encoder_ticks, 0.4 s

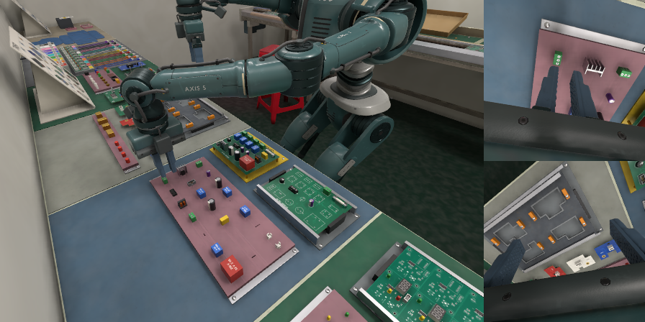R joints 98 14 -83 80 -84 101 -113, 485 -22 205, 0 0 -100, 0 100 0, 110. L joints 85 24 -87 43 87 -87 128, 627 265 55, -1 0 -100, -94 -34 1, 17. Torso joints 336. Base. Camera 572 768 454, -20 -75 -63, -96 29 -4
3167,2208,1107,2960,1097,3192,764,110,3010,2327,1054,2534,3033,1056,3504,17,336,0,0,2048

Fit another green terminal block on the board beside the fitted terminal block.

3167,2208,1108,2959,1097,3192,764,110,3000,2263,1057,2421,3027,1073,3454,17,336,0,0,2048
